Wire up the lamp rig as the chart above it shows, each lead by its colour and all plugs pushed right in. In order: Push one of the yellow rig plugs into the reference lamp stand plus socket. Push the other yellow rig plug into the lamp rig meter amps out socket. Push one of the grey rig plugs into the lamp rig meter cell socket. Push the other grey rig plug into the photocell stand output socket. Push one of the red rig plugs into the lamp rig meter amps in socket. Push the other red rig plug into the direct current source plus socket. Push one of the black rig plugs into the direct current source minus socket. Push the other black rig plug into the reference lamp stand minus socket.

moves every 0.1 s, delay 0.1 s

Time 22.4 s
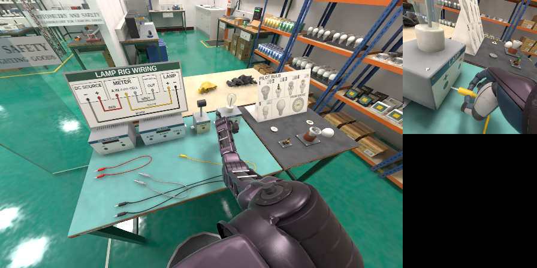C547 R545652400489588546597499524002t515528590i517548591m505538552r491536546l481535542e530614306

hold
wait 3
R499500501501501500500
R498500502502502500500
R498499503
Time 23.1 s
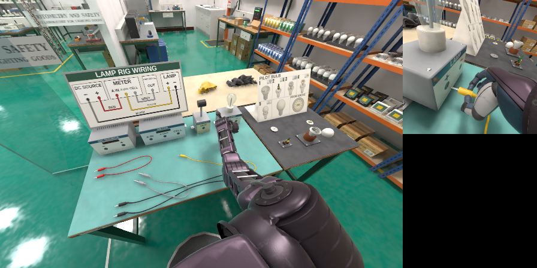C547 R544652401489588546597499524002t515528590i517548591m505538552r491536546l481535542e530614306

R498499503501501500500
R498499506
R497499507
R497498505
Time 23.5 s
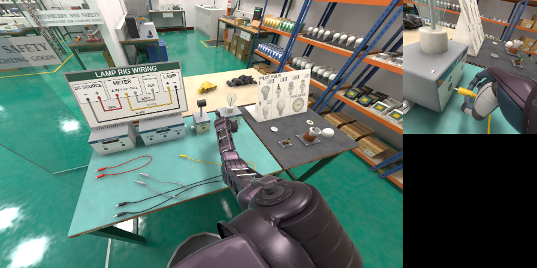C547 R544652403490587548597499523002t515528590i517548591m505538552r491536546l481535542e529613308

Rt503509496m500500501
R499499500t504512494i501488492
Rt504514493i502486491
Rt504516491i503484489
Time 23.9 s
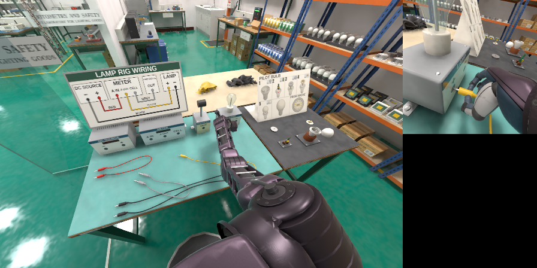C547 R543652404490587548597499523002t515528590i517548591m505538553r491536546l481535542e529612309

R499500501501500501500t504519489i504482487
R498500503504500501500t505521487i505481485
R497499505506500501500i505481486
R496499506506500501500
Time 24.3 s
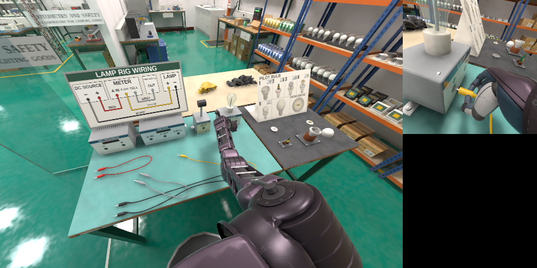C547 R543652405489586549597499523002t515528590i516547591m505538553r491536546l481535542e529612309

R496499506506500502500
R496499506507500502500
R496499507506500501500
R495499508504500501500
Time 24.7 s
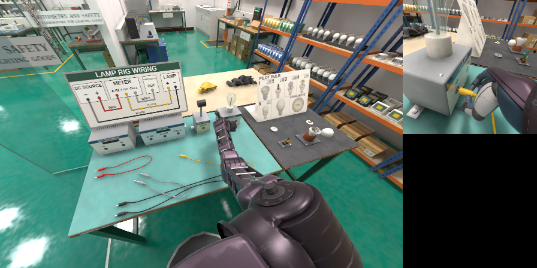C547 R542652407488582556597499522001t515529589i515547591m505538553r491536546l481535542e528612309

hold
R496498507
Rt504521487i505479485
hold
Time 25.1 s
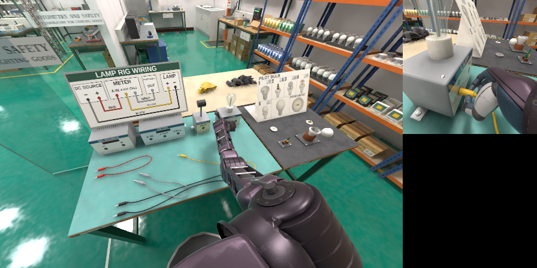C547 R542652408487580559597500522001t514529589i515548591m505538553r491536546l481535542e528612309

hold
R498499501t504521487r500500501
R500499498t503516492i503485490m500500502l501499502
Rt502504498i501498497m500500505r500499503l501497503
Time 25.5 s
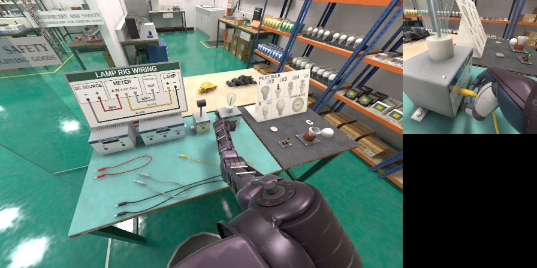C547 R542652408487580559598500522001t513529590i515548592m505538553r491536546l481535542e528612309

Rt501494502i499508500m500498507r500498507l500499505
R499498499t501492502i499509500m500499507r500499504l500499506
R500496497t500491502i498509500m500500502r500499503
R502492492t500496500i499504500m500500503r500500503l501499502
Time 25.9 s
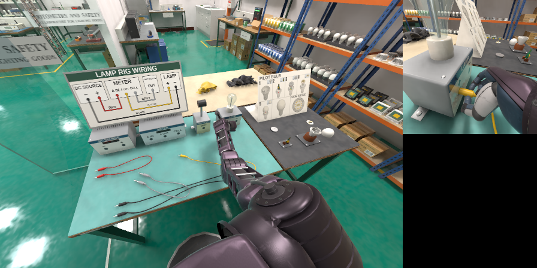C547 R542652407487580559597500522007t514525591i515554591m505536559r492535552l482533547e529613308

R505485485t500500499i500501500m500500502l501500501
R509477473i500499500r500500502
R511475466
R508482474i500499500
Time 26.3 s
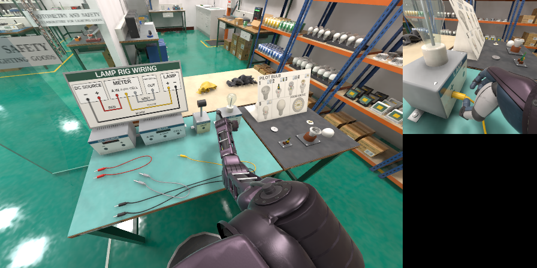C547 R544646402487580559597500522013t514522591i514558591m505536562r492534555l482533550e530617302

R503492488
hold
hold
hold
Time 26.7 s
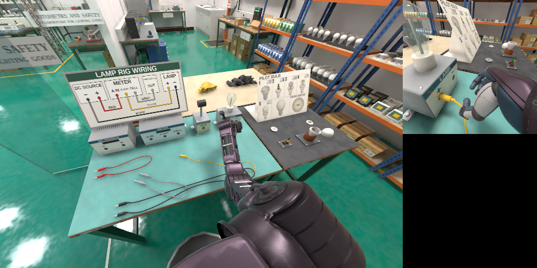C547 R546642396487580559597500523012t514522591i514557591m505536562r492534555l482533550e532621297

R500499499 B501503500
B504513500
B508526500
B513539500
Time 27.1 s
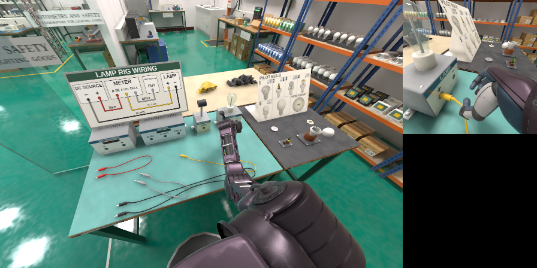C547 R545642395486580559597500522012t514522591i514557591m505536562r492534555l482533550e530620296

B516549500
B518556500
B518558500
B518557500
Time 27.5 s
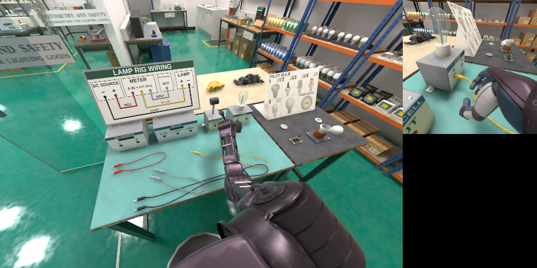C547 R546642395487580559597499523012t514522591i514557591m505536562r492534555l482533550e532621297

B517552500
B514544500
B510533500
B506519500
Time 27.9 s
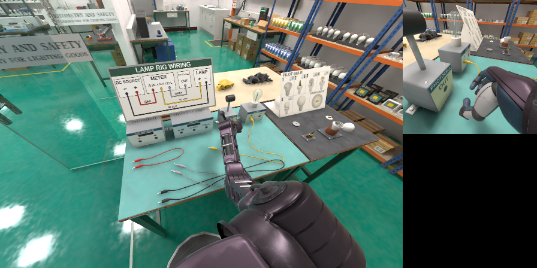C547 R547642396487580559597499522012t514522591i514557591m505536562r492534555l482533550e533620297

R502500499500500500500
hold
R502501500
hold
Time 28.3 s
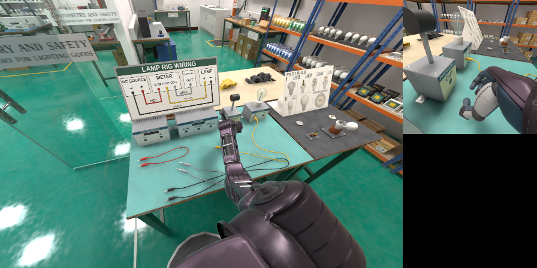C547 R546642396487580559597499522012t514522591i514557591m505536562r492534555l482533550e532620297

hold
hold
hold
hold
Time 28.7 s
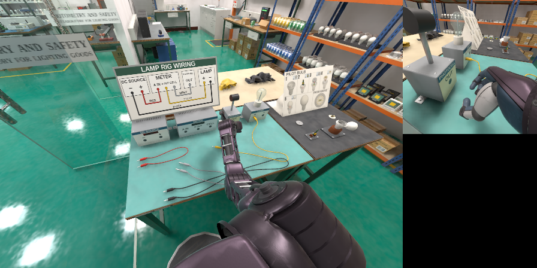C547 R546642395487580559597499522012t514522591i514557591m505536562r492534555l482533550e532621297

hold
hold
R498496495500495500500
R496492490500490500500
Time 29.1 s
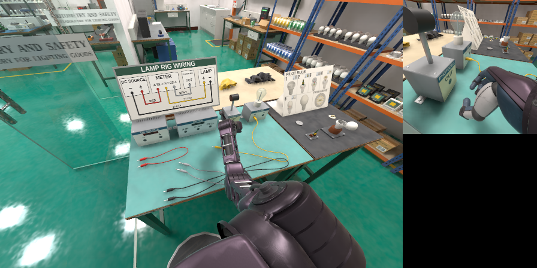C547 R546642395487580559597499523012t514522591i514557591m505536562r492534555l482533550e532621297

R495490486499485500500
R494491484499482500500
R494493483499481499500
R493496482499480499500
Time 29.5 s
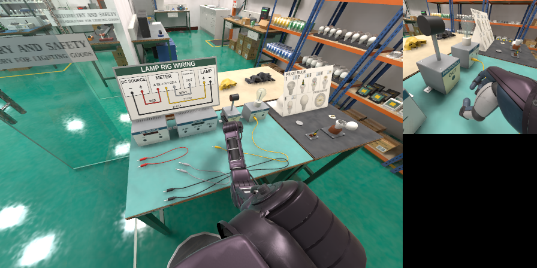C547 R544639390475580554591500542012t514522591i514557591m505536562r492534555l482533550e537623292

R493499482499480500500
R492501483499480500500
R492503483499480500500
R492504483500479500500e531496485
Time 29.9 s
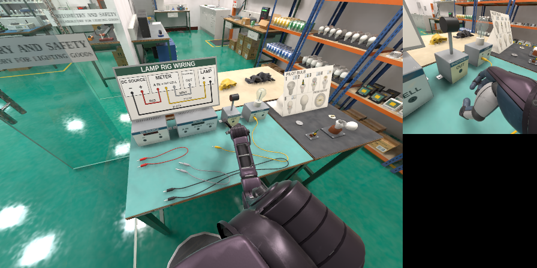C547 R540639383463581544576499565012t514522591i514557591m505536562r492534555l482533550e546625284

R492506483500479500500e532494485
R492507483499480499500
R492509484499480499500
R492512484499480499500
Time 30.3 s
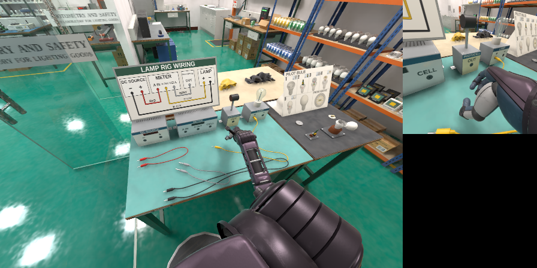C547 R537642376453582532556499583012t514522591i514557591m505536562r492534555l482533550e557623279

R492516484499480499500
R492518485500481500500
R493517488500484500500
R495514491500488500500
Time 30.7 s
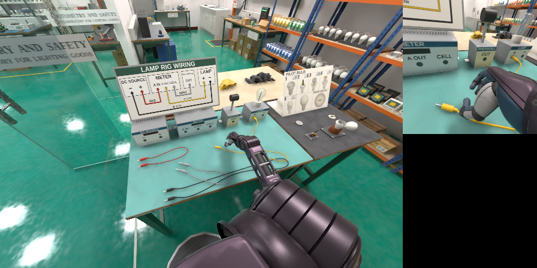C547 R534648370447583518532499595012t514522591i514557591m505536562r492534555l482533550e567620275

R497508495500493500500
hold
R499500499
hold
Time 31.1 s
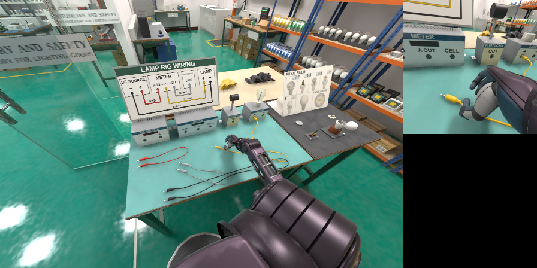C547 R533651368446583514523499597012t514522591i514557591m505536562r492534555l482533550e570618274

hold
R490507502
R481514504
R477521505
R481523504
R489519502500499500500
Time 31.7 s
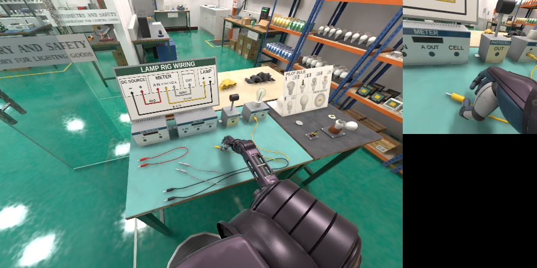C547 R528655370446583513523500597012t514522591i514557591m505536562r492534555l482533550e565620276

R495513501
R499506500500500500500
hold
hold
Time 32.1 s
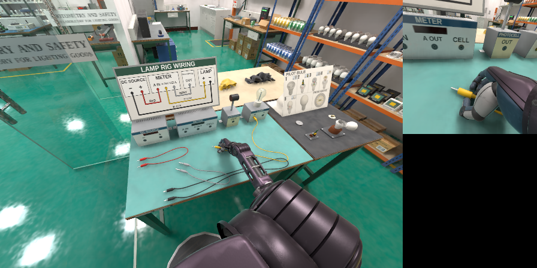C547 R525661370445583513523500597012t515522590i514557591m505536562r492534555l482533550e562621277

hold
R500500499t500504500i501496500
Ri501495500
Rt500504500
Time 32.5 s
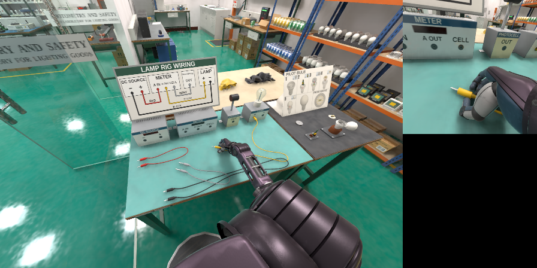C547 R525661370445583513523500597011t515522591i514556591m505536562r492534555l482533550e562621277

R499500500t500503500i500495500
Ri500495500
Rt499499500i500495500
Ri500499500
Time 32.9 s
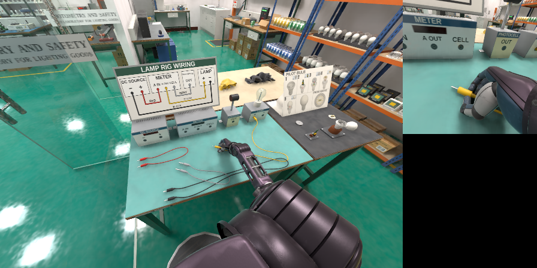C547 R525661370445583513523500597004t515526591i515550592m505536562r492534555l482533550e562621277

R499499500t501507496i502493496m500500499r500500499l500500499
R499496499t502517491i503486490m500500497r500500498l500500498
R499490499t503522487i504481486
R499480499t502516491i502486490m500500497r500500498l501500498
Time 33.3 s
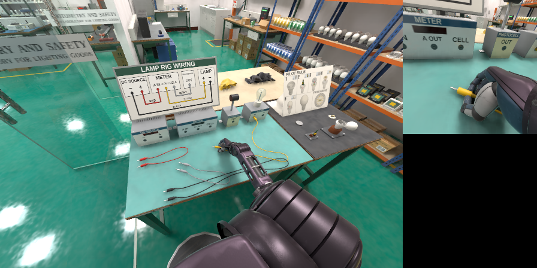C547 R525661370445583513523500597002t515527589i516547591m506536561r492534554l482533549e562621277

R499470500t502513494i502488493m500500497r500500498l501500498
R499464500t501509496i501491495r500500498
R499464499m500500497r500500498l500500498
R499476499t502512495i503488494r500500498l500500498
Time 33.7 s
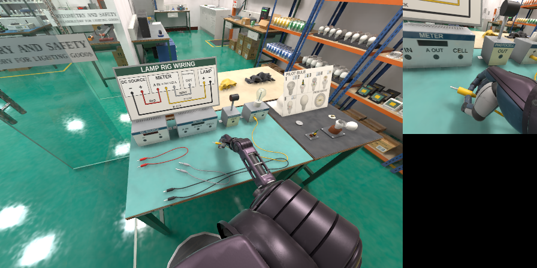C547 R525651370445583513523500597001t515528590i515548591m506536558r492534552l483533547e565620277

Rt502511495i502489494m500500497r500500498
Rt502509496i502491495r500500498l500500498
Rm500500498r500501498
Rm500501498l500501499
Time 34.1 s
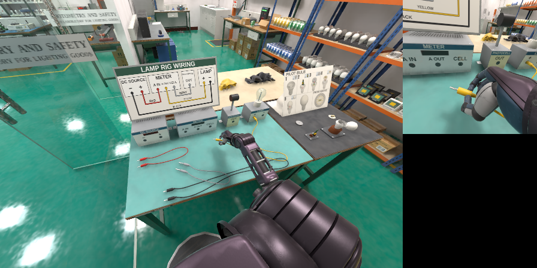C547 R525645370445583513523500597002t515528590i517547591m506536554r492534549l482533545e566619278

Rl500501499
hold
R499500500r499501499l500501499
hold
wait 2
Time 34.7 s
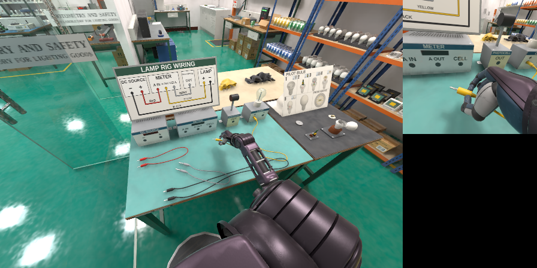C547 R525645370445583513523500597002t515528590i516547591m506537552r491536547l482535543e566619278

R497496499497503500500
R494492499494507501500
R492490500491511501500
R490489501490513501500
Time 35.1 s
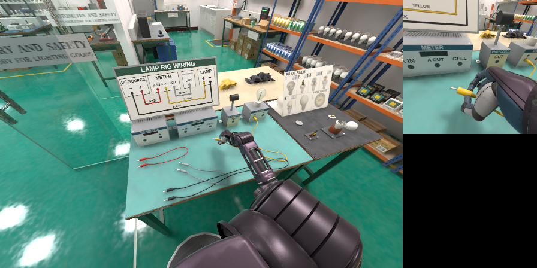C547 R524643370445583512529505596002t515528590i516547591m506537552r491536547l482535543e564620279

R489490501488514502500e489499517
R489492502488514503500i501490494e495495520
R489494503488514503500t502511495i501489493e498492521
R489496503488514504500t502513494i501487492e499491522
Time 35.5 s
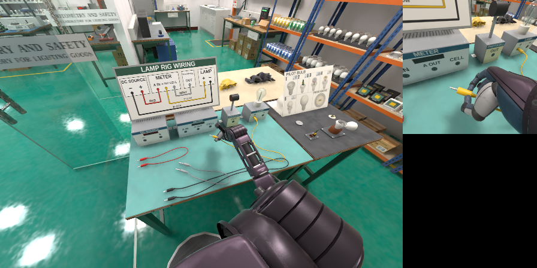C547 R520640371445583510546521587002t515528590i517547591m506537552r491536547l482535543e560620285

R488497504489514505500t502510496i500490494e506485523
R489498505489514505500e515477526
R489500505489514506500t503512494i500488492e517473527
R490501505489514507500t503515492i499486490e513475526
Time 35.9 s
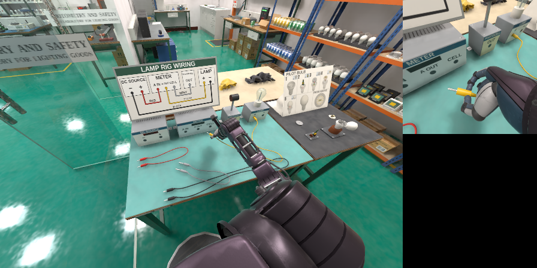C547 R515639373441580508559536572002t515527590i520547591m506537552r491536547l482535543e562614294

R489502505490514507500t504517491i500484489e505480522
R489502506490514508500t504519489i503483487e499485518
R488503506491514508500i503484489e495490515
R488504506491514509500t503516492i503486491e492495512
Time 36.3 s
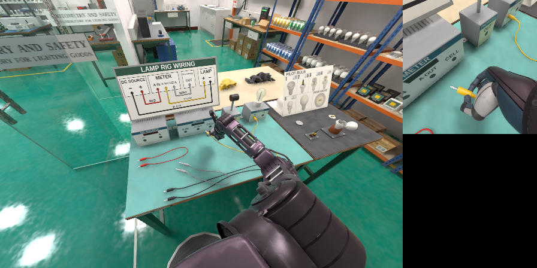C547 R511640375435575509567552553002t516528590i516547591m506537552r491536547l482535543e564606303

R488505506492514509500t502511495i502490494m500501499r500501499e491497510
R488507507492514510500t502509496i502491495m500501500e491497508
R487509508493514510500e491497508
R487511508493514511500t501510496i501490494e490499507
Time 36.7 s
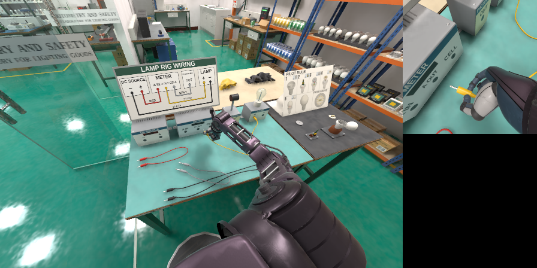C547 R506642378428567514568566533002t517528590i517547592m506538552r491536546l482535543e561604307

R487514509494514511500t501511495i500489492e490500506
R487515510495513511500t499511495i500489494e489501505
R489514509497511509500t500513493i503487492e489503503
R492511506498508507500t500516492i501485491
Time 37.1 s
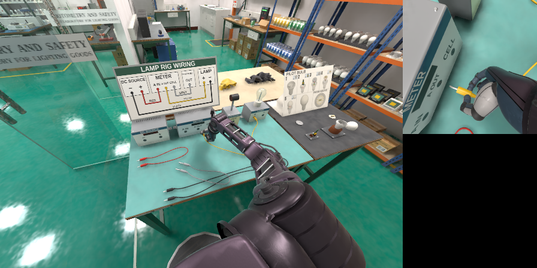C547 R501648382422558523562577516003t516528590i518547592m506538552r491537546l482535543e557604310

R495506503499505504500t502515493
Rt501511495i502489494
hold
hold
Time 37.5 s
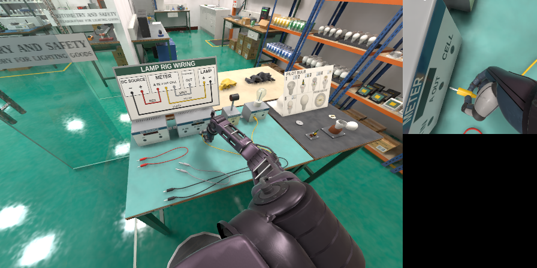C547 R499650384420554527558580511002t514528590i516547592m506538552r491537546l482535543e554605310

hold
hold
R500499499
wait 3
R495501504498500500500
R491503509497501499500
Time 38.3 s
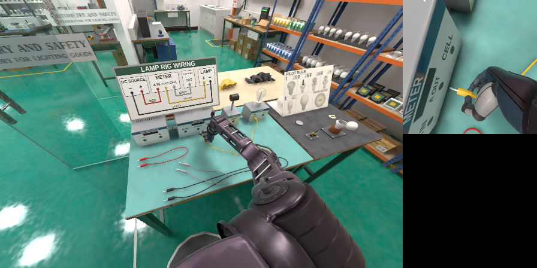C547 R500650384420554527558580511002t514528590i515547592m506538552r491537546l482535543e554605310

R491503510
R495501509
R497500508
R497499508
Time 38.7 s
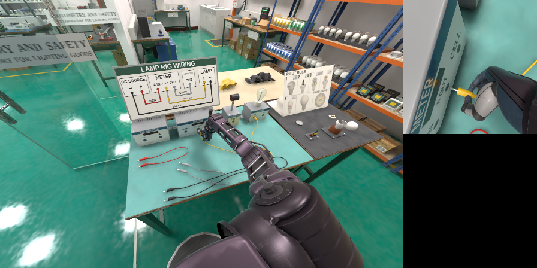C547 R497651388421556526559580508002t514528590i515547592m506538552r491537546l482535543e548604313

R498499505
R499499502
Rt503514493i503486492
Rt503516492i503485490
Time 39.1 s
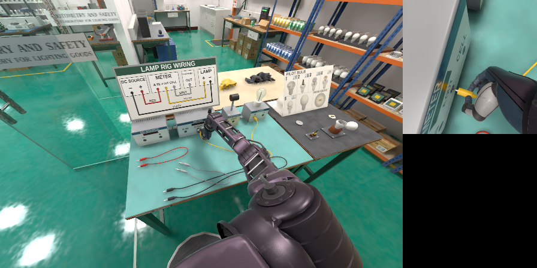C547 R496651390421556526559580508002t513528590i515547592m506538552r491537546l482535543e546603315

Rt504518490i504483488
R498499501501501500500t504521487i505480485
R497498503502503500500t505523485i505479483
R496498505504505501500
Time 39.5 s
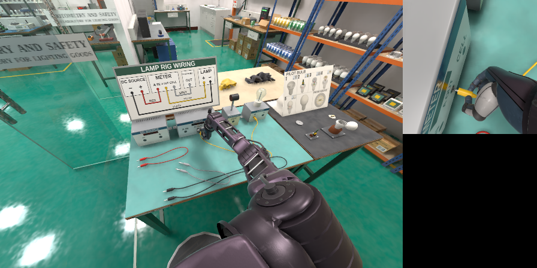C547 R496651390421555527559580508002t513528590i515547592m506538552r491537546l482535543e546603315

R496498506504506501500
R496499506504506501500
R496498506505506501500
R496498508505505501500
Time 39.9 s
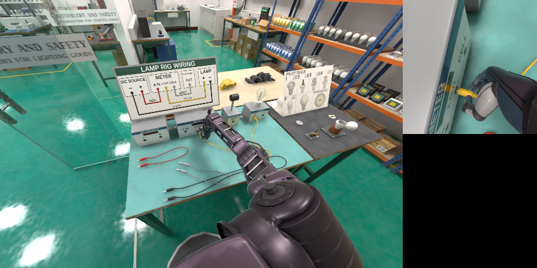C547 R496651392423554534559580508002t513529590i515547592m506538552r491537546l482535543e545604314

R496498509
R496497509
hold
R497497505
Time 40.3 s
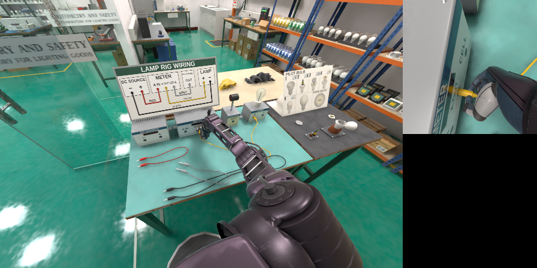C547 R495651394424552540559580508001t512529590i515547592m506538552r491537546l482535543e544605315

hold
hold
R498498502m500499500r500500501
R499499499t505516491i504484489m500499502r500499502l500500501
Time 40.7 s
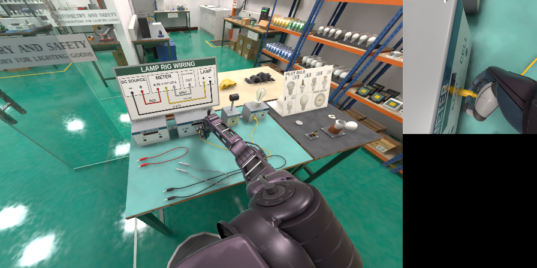C547 R495651394424552540559580508001t512529590i515548592m506538552r491537546l482535543e543605315

Rt503504499i501498497m500498506r500500504l501498505
R499499499t502495501i499508500m500499506r500498506l501498504
R500498499t502493501i499510500m500499507r500499504l501498506
R502497499t501492501i498509500m500500505l500500505
